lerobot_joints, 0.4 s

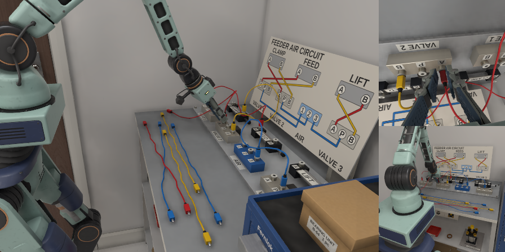R joints -15 47 -1 109 8 -14 -7, 646 152 73, 61 12 -79, -22 98 -2, 20. Torso joints 400. Base. Camera 272 -794 504, 23 87 -43, 97 -25 2
{"j1.pos": -15.3, "j2.pos": 46.7, "j3.pos": -0.6, "j4.pos": 108.9, "j5.pos": 8.4, "j6.pos": -13.9, "j7.pos": -6.8, "grip.pos": 14, "t1.pos": 400.5, "forward.pos": 0.0, "left.pos": 0.0, "turn_left.pos": 0.0}

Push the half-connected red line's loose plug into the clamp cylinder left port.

{"j1.pos": -15.9, "j2.pos": 45.4, "j3.pos": -1.0, "j4.pos": 109.7, "j5.pos": 8.8, "j6.pos": -12.9, "j7.pos": -6.9, "grip.pos": 14, "t1.pos": 400.7, "forward.pos": 0.0, "left.pos": -0.2, "turn_left.pos": 0.0}
